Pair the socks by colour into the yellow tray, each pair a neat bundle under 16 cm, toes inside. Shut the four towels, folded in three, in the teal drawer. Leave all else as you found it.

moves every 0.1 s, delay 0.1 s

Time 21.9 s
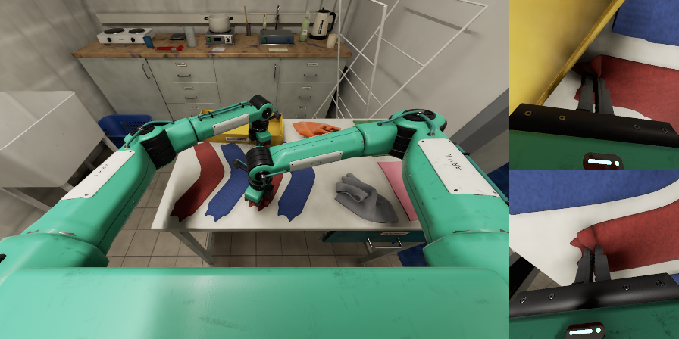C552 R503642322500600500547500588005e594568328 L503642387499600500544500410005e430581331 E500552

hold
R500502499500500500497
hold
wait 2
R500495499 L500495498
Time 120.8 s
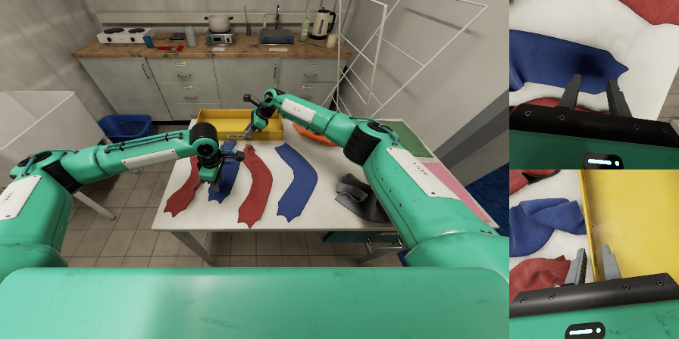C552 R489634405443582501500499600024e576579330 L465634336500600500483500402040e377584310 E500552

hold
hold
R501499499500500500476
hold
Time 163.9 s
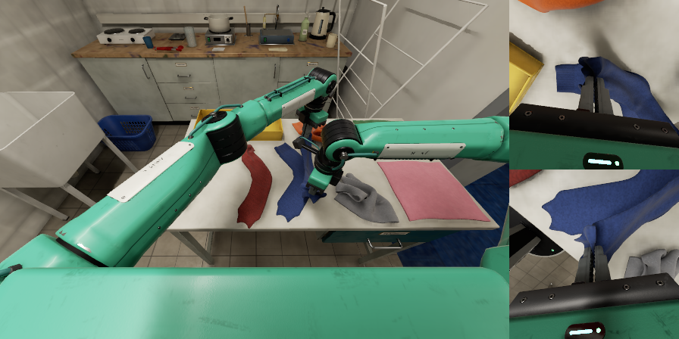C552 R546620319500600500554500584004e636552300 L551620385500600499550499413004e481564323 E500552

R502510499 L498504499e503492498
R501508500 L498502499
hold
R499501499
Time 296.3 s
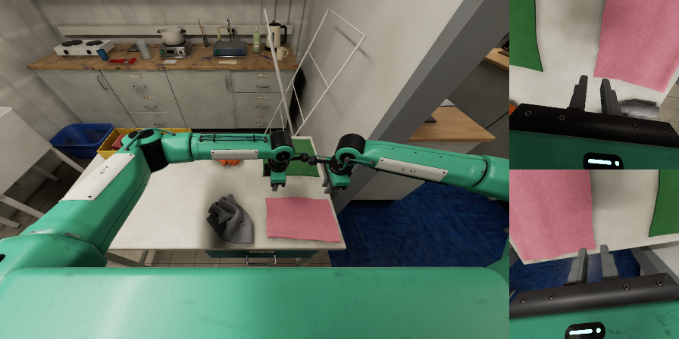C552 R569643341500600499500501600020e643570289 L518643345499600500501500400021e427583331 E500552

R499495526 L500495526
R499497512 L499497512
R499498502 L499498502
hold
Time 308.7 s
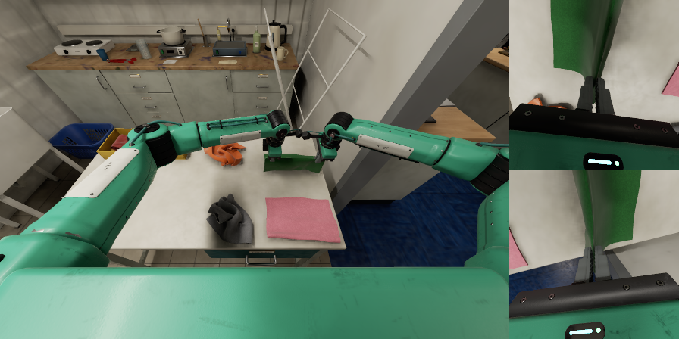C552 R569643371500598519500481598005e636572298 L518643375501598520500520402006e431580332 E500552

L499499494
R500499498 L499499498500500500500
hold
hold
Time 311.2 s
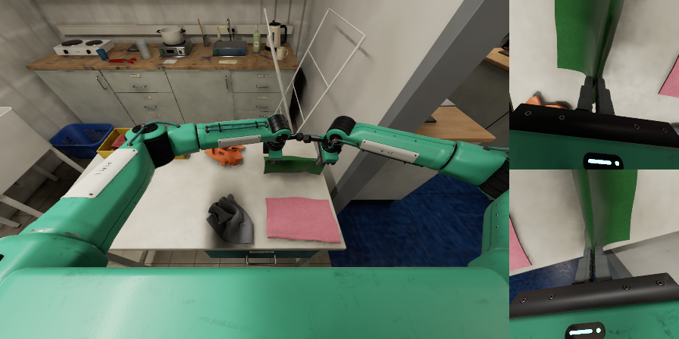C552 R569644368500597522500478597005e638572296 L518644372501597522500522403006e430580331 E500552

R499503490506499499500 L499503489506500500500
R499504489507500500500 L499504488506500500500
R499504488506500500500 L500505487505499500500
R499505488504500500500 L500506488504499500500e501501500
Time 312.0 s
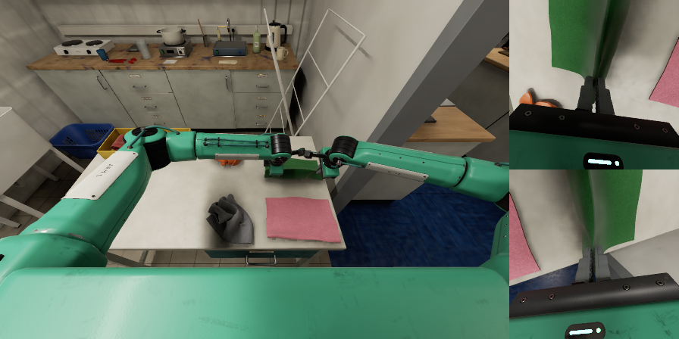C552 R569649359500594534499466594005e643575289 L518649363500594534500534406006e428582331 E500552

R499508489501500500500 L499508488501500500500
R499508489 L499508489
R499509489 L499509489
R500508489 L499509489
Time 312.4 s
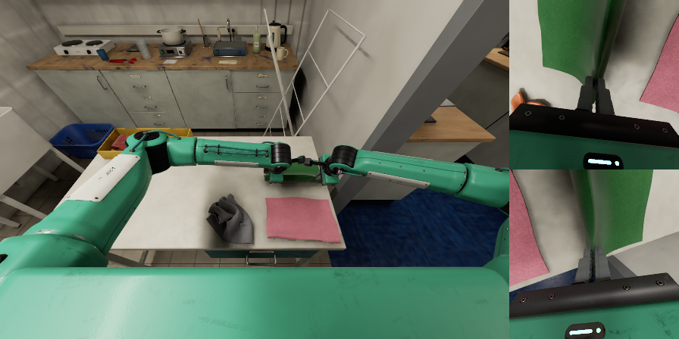C552 R569653355500594535499465594005e644576287 L518653358500594534500534406006e428585330 E500552

R500508489 L499508489
R499508489 L499508489
R499508489 L499508489
R500509489 L499508489
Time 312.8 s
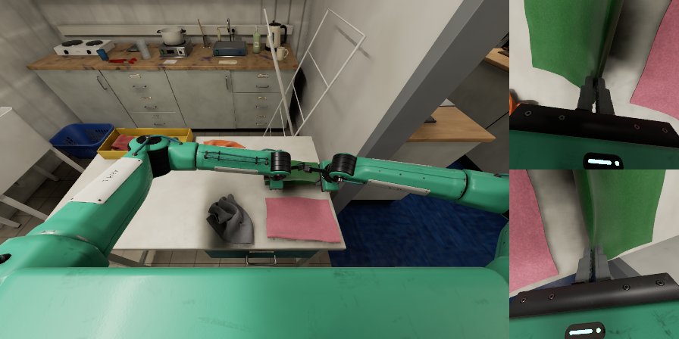C552 R569657350500594535499465594005e644578285 L518658354500594534500534406006e428588329 E500552

R500509489 L499509489
R499508489 L499509489
R499508490 L499508490
R499507491 L499506491
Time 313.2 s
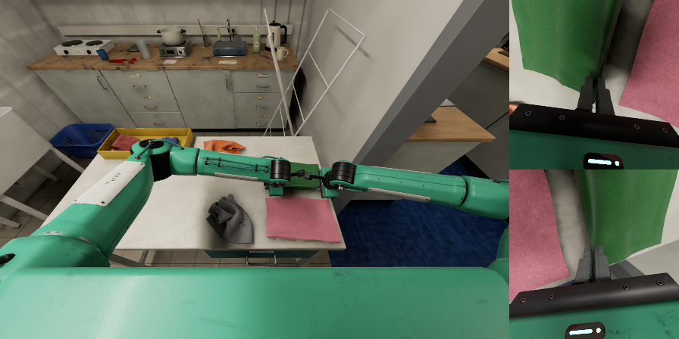C552 R569662346500594535499465594005e645579283 L518662349500594534500534406006e428591328 E500552

R499504493 L499505493
hold
hold
hold
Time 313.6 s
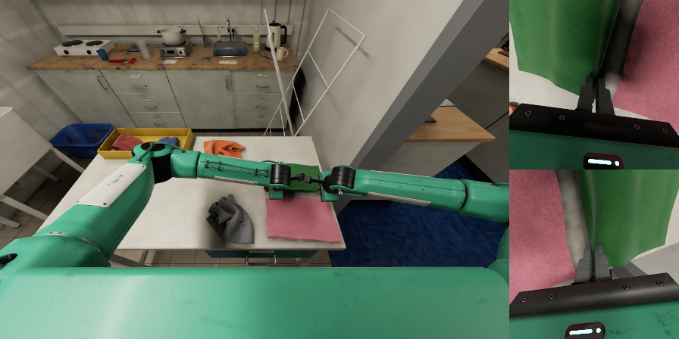C552 R569663344500594535499465594005e645580283 L518663348500594534500534406006e428592328 E500552

hold
R500500499500500500515 L499499499500500500514
hold
R499498498 L499498499
hold
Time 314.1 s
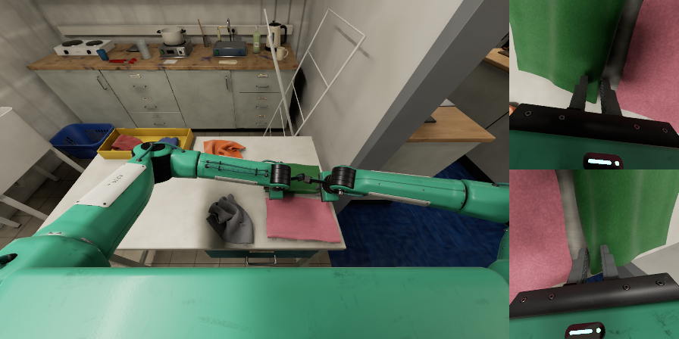C552 R569663344500594535499465594020e645580282 L518663348500594534500534406020e428592328 E500552

R498497498 L499497498
R499497498 L499497498
R499496497499501500500 L499496497
R499495495 L499494495499500500500
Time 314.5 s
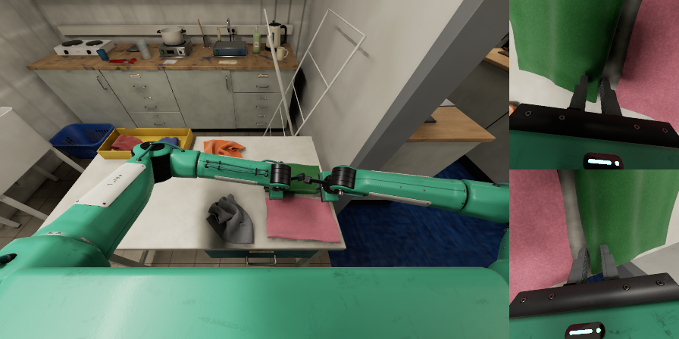C552 R569663343500594534500466594020e645580282 L518662347500594534500534406020e428592328 E500552

R499493494498500500500 L499492494498500500500
R499490493497499500500 L499491493497500500500
R499487494496500500500 L499488494495501500500
R499484495493500500500 L499484495493501500500
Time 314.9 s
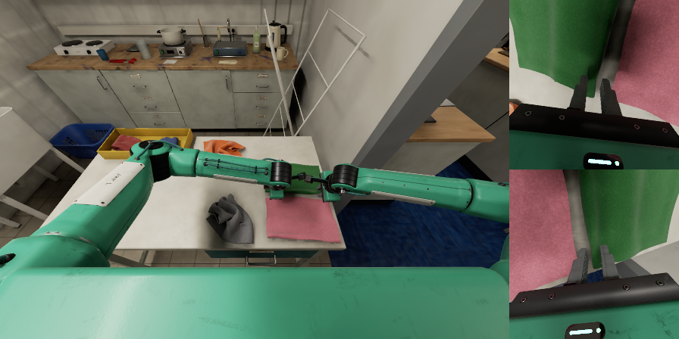C552 R569659341500595531500469595020e646578282 L518659345500595531500531405020e427590328 E500552

R499481496491500499500 L499481496492500500500
R499479497491500499500 L499480497491500500500e500488504
R499483498492500500500 L499483498492500499500e500490503
R499487498494500500500 L499487497494500500500
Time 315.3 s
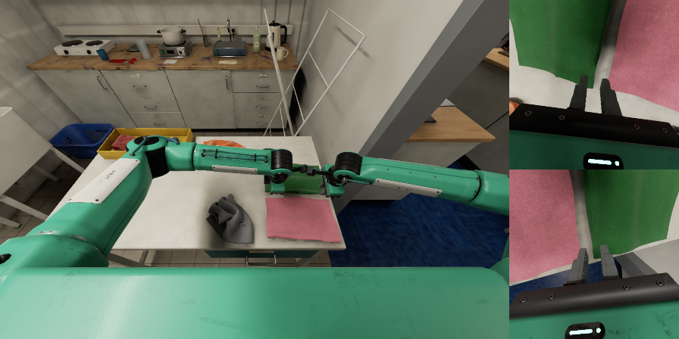C552 R569651340500598518500482598020e646574284 L518651344500598519499519402020e426586330 E500552

L499493498497500500500
R499497498499500500500 L499497499499500500500
L499499499
hold
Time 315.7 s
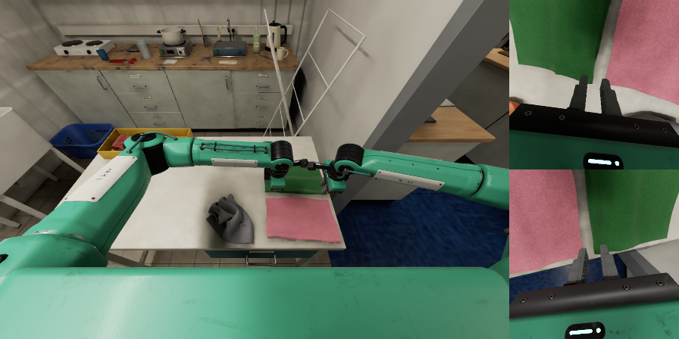C552 R569649340500599514500486599020e646573284 L518649344500599514500514401020e427586330 E500552

L498499499
R500495501499500500500 L490495499499500500500
R500490502498500500500 L480490499
R500484504497500499500 L469485500498500500500
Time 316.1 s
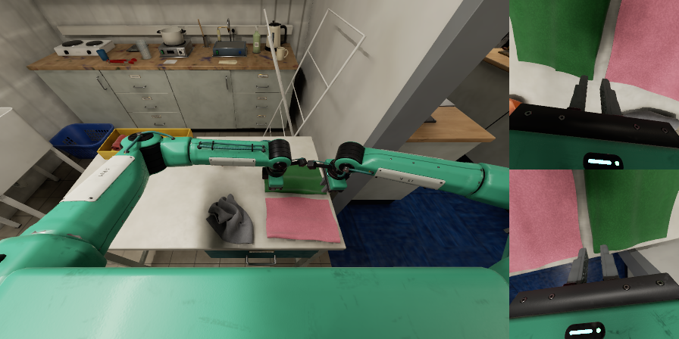C552 R569647340500599513500487599020e645572285 L514647344500599513500513401020e422584329 E500552

R501480506497500499500 L460481500496500500500
R502478506496500500500e498489506 L457479499495500500500
R502478505496500500500 L457479499496499500500
R502479506496500500500 L458479500496500500500
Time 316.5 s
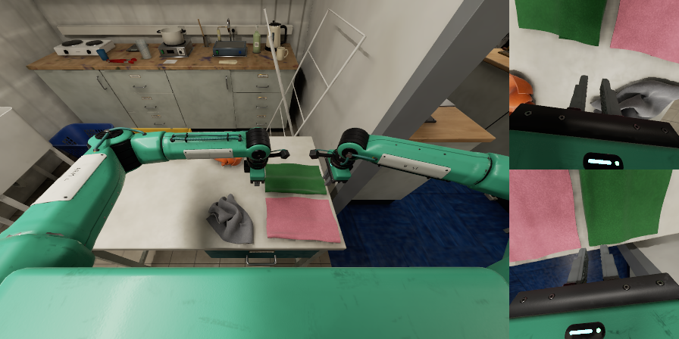C552 R570638343500600507500493600020e645568287 L496638344500600507500507400020e405580327 E500552

R502480506496500500500 L458480500496500500500e462486488
R502480505496500499500 L457481499496500500500e462485486
R502481505497500499500 L456482498496500500500
R502484504498500500500 L455485498
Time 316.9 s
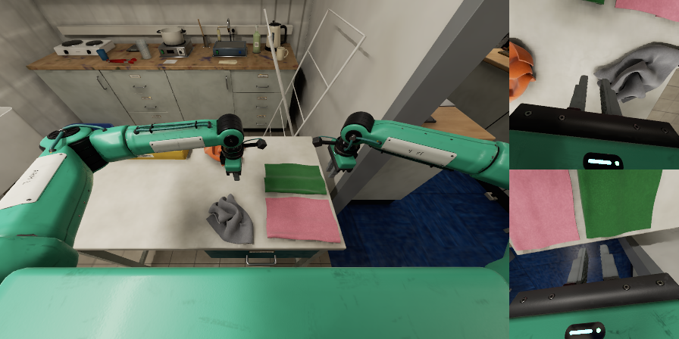C552 R572630346500600501500499600020e644565289 L477630344501600501500501400020e388574320 E500552

R504488503 L455489498
R505492502 L454492496499500501500
R506494501 L454494495
R506495501 L454495495
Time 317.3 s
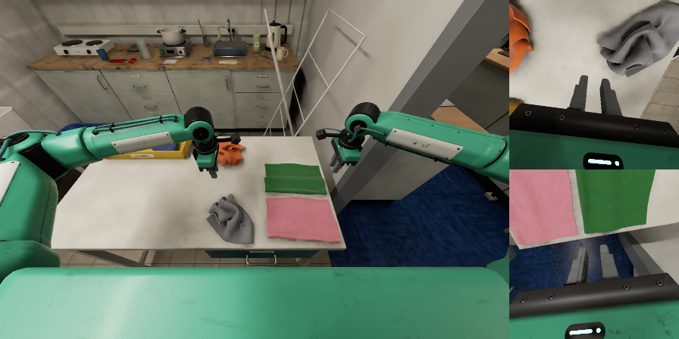C552 R574626348500600500500500600020e645564288 L457626343500600500500500400020e371571309 E500552

R506495501 L454496495500500500500e467493469
R506495501 L453496495e468491467
R506495501 L453495495e472492467
R506495501 L454495494e474493466
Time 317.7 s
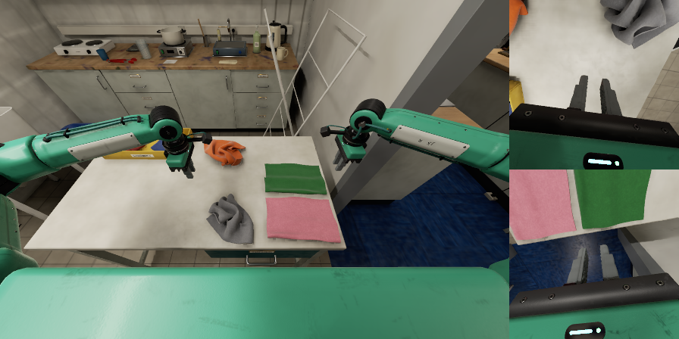C552 R577624349500600500500500600020e646563287 L436624341500600500500500400020e357567294 E500552

R506495501 L456496494e477492467
R505496501 L464496496e484496474
R503497501 L475497497e489496482
L487499498e496499492
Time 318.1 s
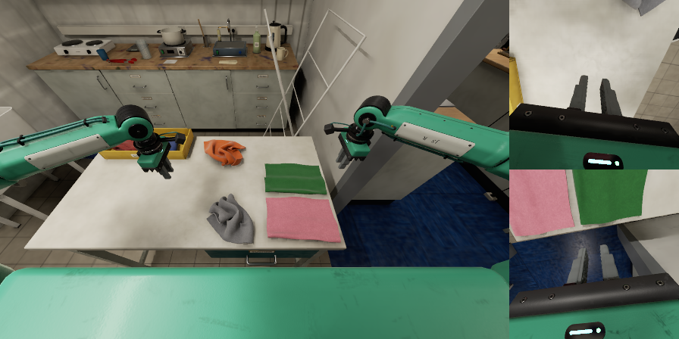C552 R579622350500600500500500600020e647562286 L421622339500600500500500400020e349564282 E500552

R501499499 Le500502499
hold
hold
hold
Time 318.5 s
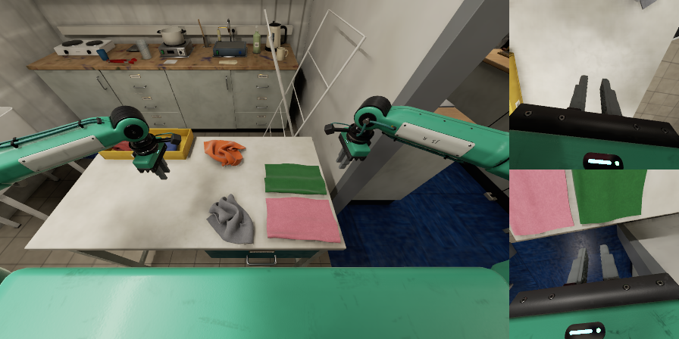C552 R579623350500600500500500600020e647562286 L419623339500600500500500400020e348565281 E500552

hold
hold
L501499499
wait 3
L506502495500497500514
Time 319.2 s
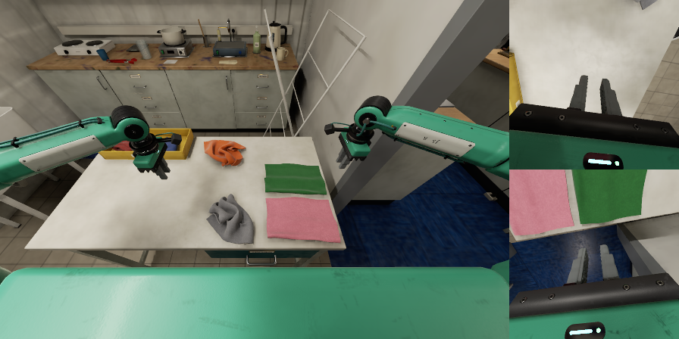C552 R579623350500600500500500600020e647562286 L420623339500600500500500400020e348565281 E500552

L512506490500493500500
L519510486500488500500
L524512482500485500500
L527513481500485500500
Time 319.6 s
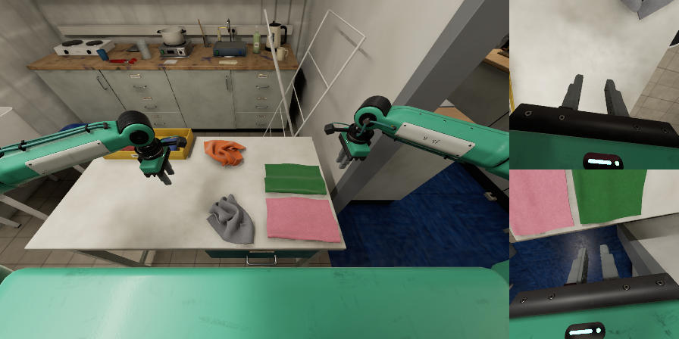C552 R579623350500600500500500600020e647562286 L426627335500600500514500401034e350568284 E500552

L527513481500485500500
L526513481500485500500e510508515
L526513481500484500500
L527513481500484500500
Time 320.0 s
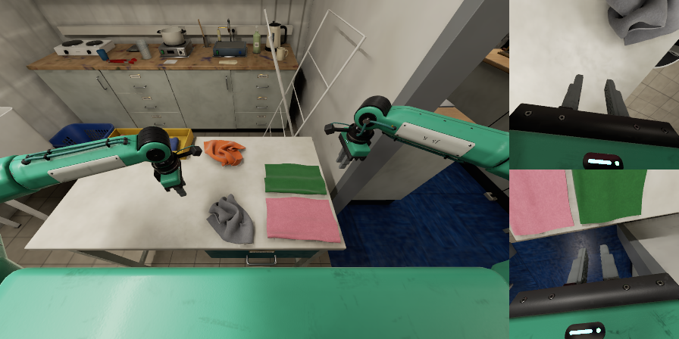C552 R579623350500600500500500600020e647562286 L438632327500600500537500407034e355572290 E500552

L526514481500485499500
L525514482500485499500
L523514483500485500500
L518516487500489500500
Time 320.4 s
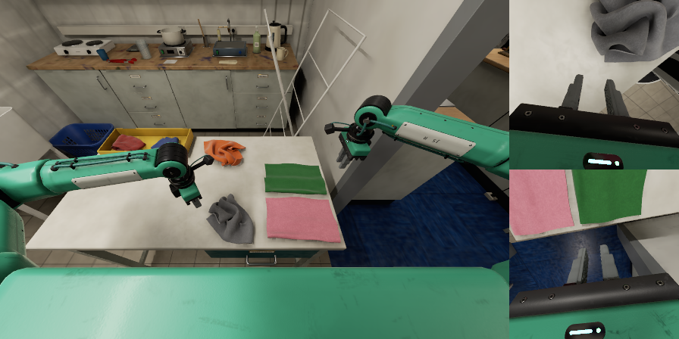C552 R579623350500600500500500600020e647562286 L450639319500600500558500418034e361579297 E500552

L514518490500494500500
L511519491500496500500
L509518493500496500500
L507514495500497499500
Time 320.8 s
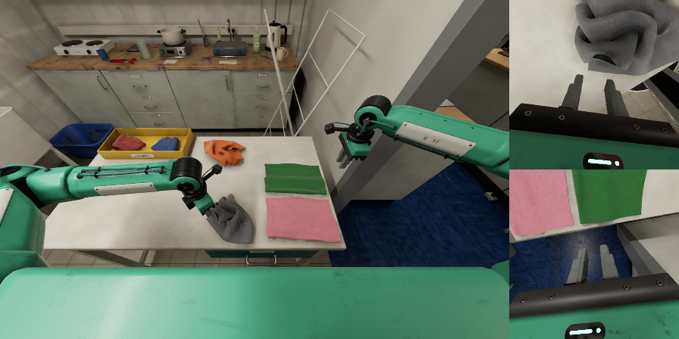C552 R579623350500600500500500600020e647562286 L456647315500600500566500425034e366586299 E500552

L505510496500498499500
L503505497
hold
hold
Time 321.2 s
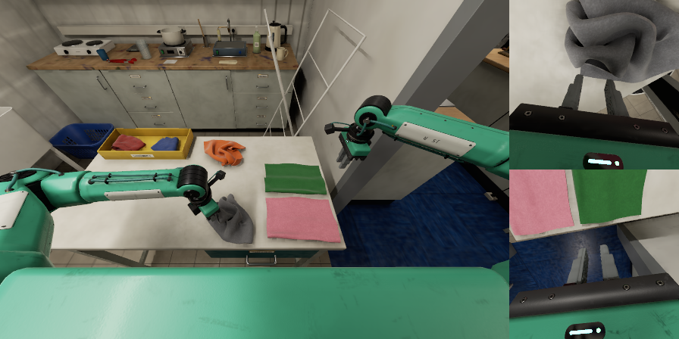C552 R579623350500600500500500600020e647562286 L458651314500600500568500427034e367588300 E500552

hold
L499502498500499500500
L498506497500498500500e500500500
L497510497500498500500
L497512497501497501500
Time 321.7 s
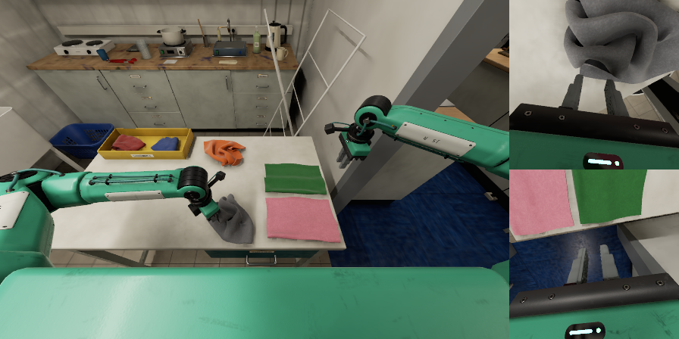C552 R579622350500600500500500600020e647562286 L457653313500600500569500428034e367588299 E500552

L498513496500497501500
L498513496500498500500
L499514497
L499513498
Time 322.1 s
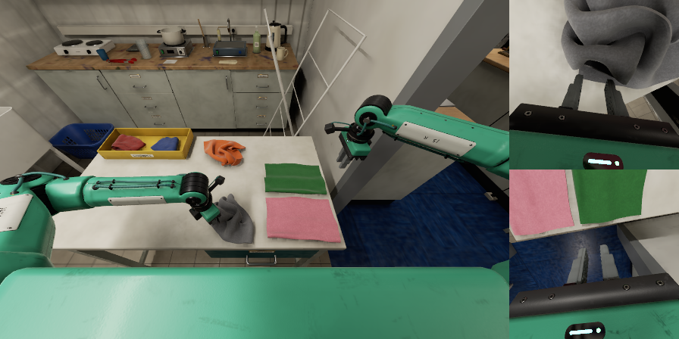C552 R579622350500600500500500600020e647562286 L456659312500600500572500430034e367591298 E500552

L499510498
L500507499
L500504499
L499501499500499500500
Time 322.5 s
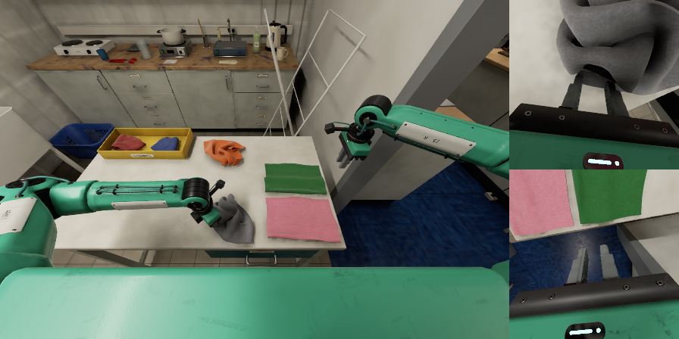C552 R579622350500600500500500600020e647562286 L456663312500600500572500430034e367593297 E500552

hold
hold
hold
L500500499
L500501499
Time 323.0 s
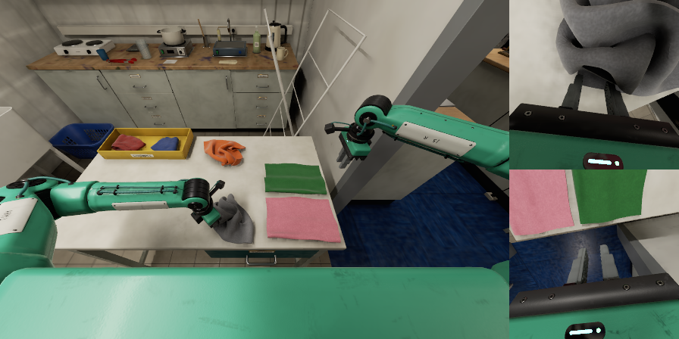C552 R579622350500600500500500600020e647562286 L456664312500600500572500431034e367593297 E500552

L500502499
L500503499
hold
hold
hold
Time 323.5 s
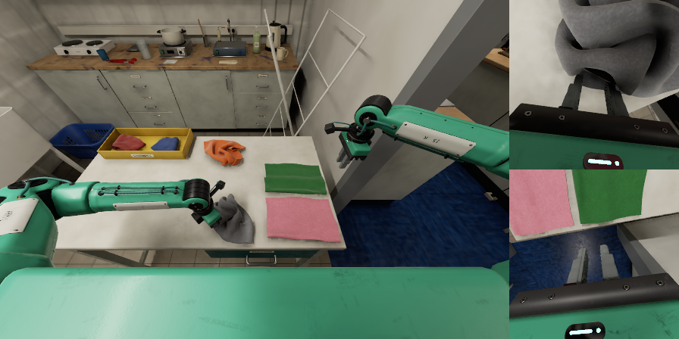C552 R579622350500600500500500600020e647562286 L456664312500600500572500431034e367593297 E500552

L500502499
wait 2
L499502499500500500490
L500502499500500500490
L500502499500500500490
L499502499500500500490
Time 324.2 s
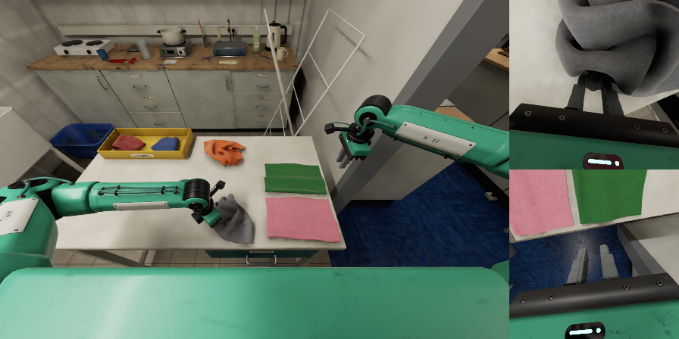C552 R579622350500600500500500600020e647562286 L456664312500600500572500431022e367593297 E500552

L499502499500500500490
L499502499500500500493
L499502499500500500494
hold
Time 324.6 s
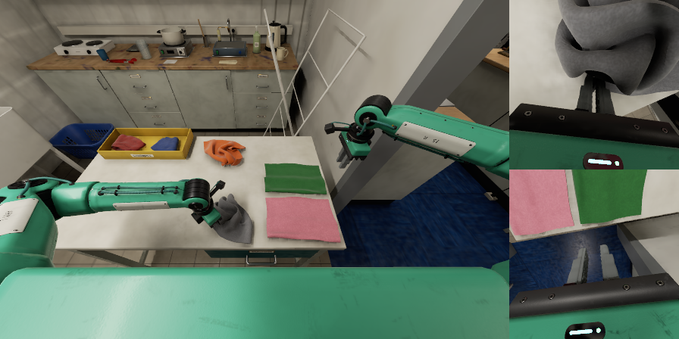C552 R579622350500600500500500600020e647562286 L456664312500600500572500431006e367593297 E500552

hold
hold
L499502499500500500490
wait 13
L499495499
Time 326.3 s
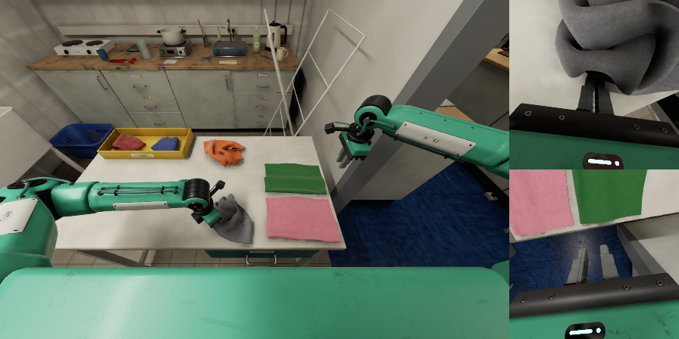C552 R579622350500600500500500600020e647562286 L456664312500600500572500431005e367593297 E500552

L499486500
L500475500
L501467501
L501464501
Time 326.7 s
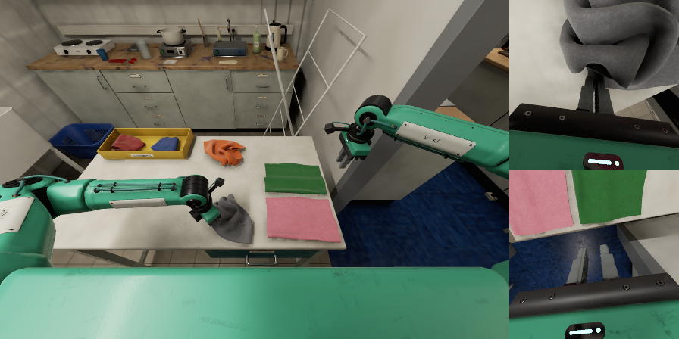C552 R579622350500600500500500600020e647562286 L457656312500600500572500431004e366589298 E500552

L500465502
L500466504
L500465507e501482508
L499466509e501481508
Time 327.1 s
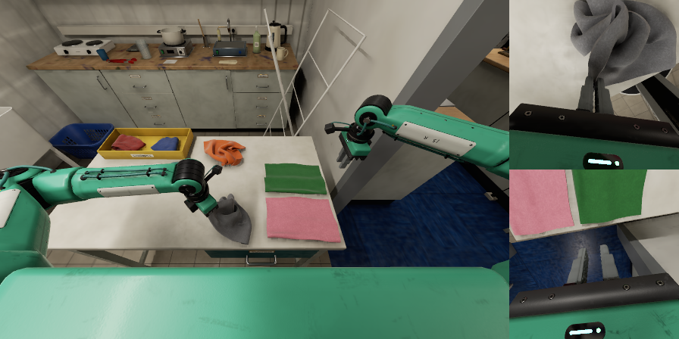C552 R579622350500600500500500600020e647562286 L457641314500600500572500431004e366582301 E500552

L500467510e501482508
L500467511
L500466511
L499466511
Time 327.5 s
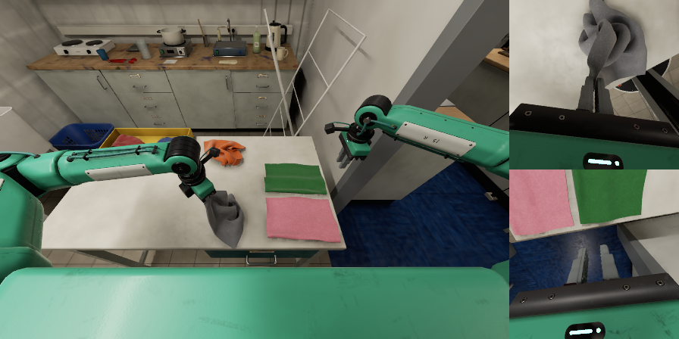C552 R579622350500600500500500600020e647562286 L457626319500600500572500431004e367574304 E500552

L499467511
L500467511
L500466511
L499466511
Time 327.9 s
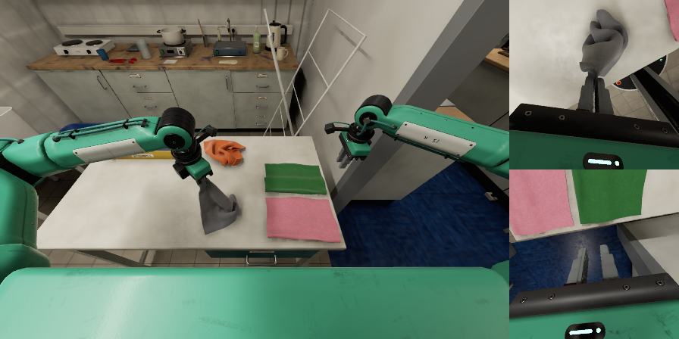C552 R579622350500600500500500600020e647562286 L457611325500600500572500431004e368567307 E500552

L498467511
L498467511e503483505
L498467511e504480505
Re499501502 L497467512e503472503
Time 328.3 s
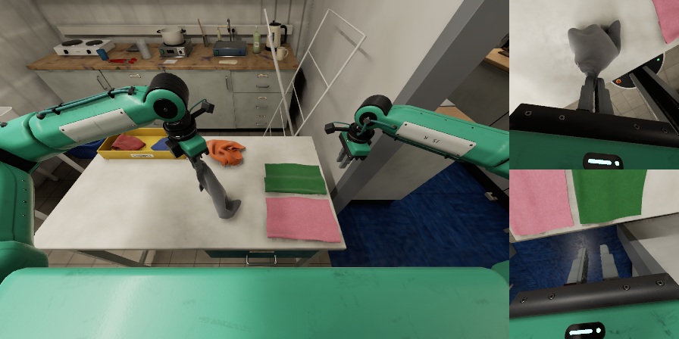C552 R579622350500600500500500600020e647562286 L456596330500600500573500431004e369559309 E500552

L497467512e502468501
L498467511e503466500
L498468511e503472500
L497467512e506476501
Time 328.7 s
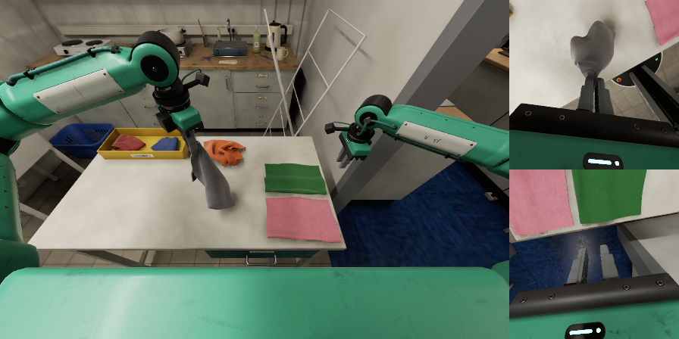C552 R579622350500600500500500600020e647562286 L456582336500600500573500431004e370545309 E500552

L497468512e505473499
L498474509e505478499
L498481505
L499490502
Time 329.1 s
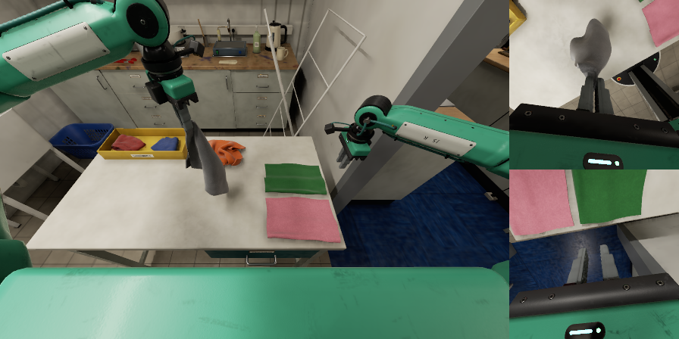C552 R579622350500600500500500600020e647562286 L455569341500600500573500431004e372536308 E500552

hold
L499499499
hold
hold
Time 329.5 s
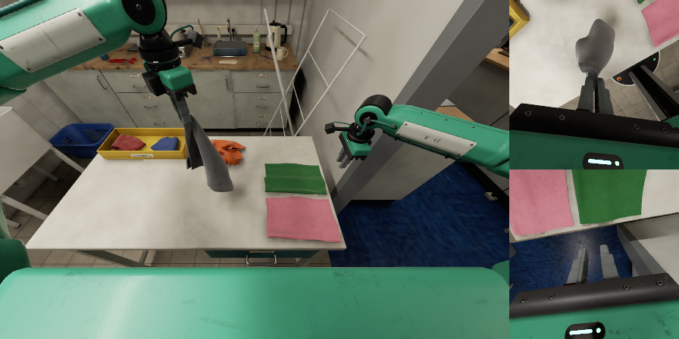C552 R579622350500600500500500600020e647562286 L455568342500600500573500431004e372536308 E500552

hold
hold
hold
hold
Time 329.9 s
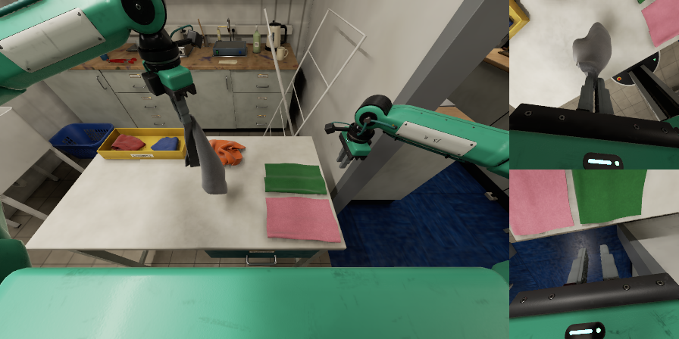C552 R579622350500600500500500600020e647562286 L455568342500600500573500431004e372536308 E500552

hold
hold
hold
hold
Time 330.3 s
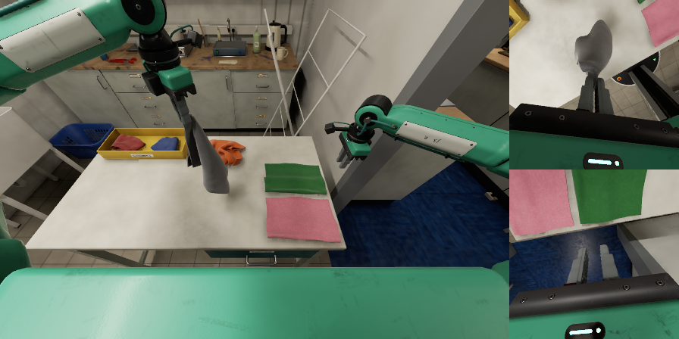C552 R579622350500600500500500600020e647562286 L455568342500600500573500431004e372536308 E500552

hold
hold
hold
hold
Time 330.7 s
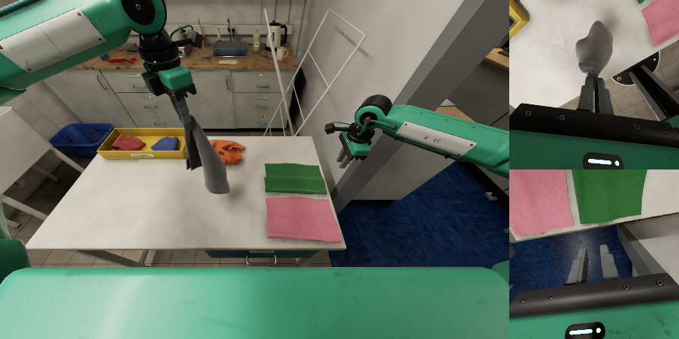C552 R579622350500600500500500600020e647562286 L455568342500600500573500431004e372536308 E500552

hold
hold
hold
hold
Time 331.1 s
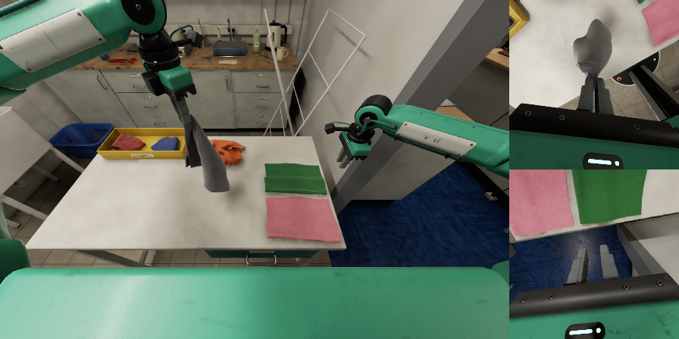C552 R579622350500600500500500600020e647562286 L455568342500600500573500431004e372536308 E500552

hold
hold
hold
hold
